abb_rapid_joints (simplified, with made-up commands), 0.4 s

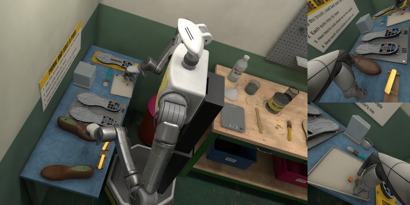R joints -9 75 -62 119 -27 -44 104, 323 -389 29, 0 0 -100, 100 -8 0, 4, tips 17 36 122, 19 65 124, 7 47 80, -10 44 71. L joints -3 44 -44 134 17 -63 20, 393 172 103, -1 0 -100, -77 64 1, 45, tips 12 -9 132, 16 -93 134, 7 -47 80, -11 -43 71. Torso joints 890. Base. Camera 231 931 1439, -6 -64 -76, -95 -18 24
T_ROB_R: MoveAbsJ [-9.1,74.6,-62.0,118.8,-27.2,-44.3,104.4], v10, fine, tool0;
T_ROB_R: g_MoveTo 3.9;
T_ROB_R: Set_thumb [17.3,35.9,122.0];
T_ROB_R: Set_index [19.0,65.2,123.9];
T_ROB_R: Set_middle [6.9,47.0,80.2];
T_ROB_R: Set_ring [-10.5,43.8,70.9];
T_ROB_L: MoveAbsJ [-2.6,43.7,-43.7,134.5,16.8,-63.3,19.5], v10, fine, tool0;
T_ROB_L: g_MoveTo 44.9;
T_ROB_L: Set_thumb [11.9,-9.0,132.3];
T_ROB_L: Set_index [15.8,-93.0,134.5];
T_ROB_L: Set_middle [6.7,-47.1,80.0];
T_ROB_L: Set_ring [-10.7,-43.3,71.1];
Set_torso [889.9];
Set_base [0.0,0.0,0.0];

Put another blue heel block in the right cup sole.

T_ROB_R: MoveAbsJ [-14.7,79.5,-56.5,112.4,-33.9,-33.3,112.9], v200, fine, tool0;
T_ROB_R: g_MoveTo 4.3;
T_ROB_R: Set_thumb [17.2,35.9,121.9];
T_ROB_R: Set_index [19.0,64.9,123.8];
T_ROB_R: Set_middle [6.8,47.1,80.4];
T_ROB_R: Set_ring [-10.5,43.6,70.4];
T_ROB_L: MoveAbsJ [-2.5,43.7,-43.7,134.4,16.8,-63.3,19.5], v10, fine, tool0;
T_ROB_L: Set_thumb [11.9,-8.5,132.7];
T_ROB_L: Set_index [15.8,-93.1,134.4];
T_ROB_L: Set_middle [6.7,-47.1,80.1];
T_ROB_L: Set_ring [-10.7,-43.3,71.2];
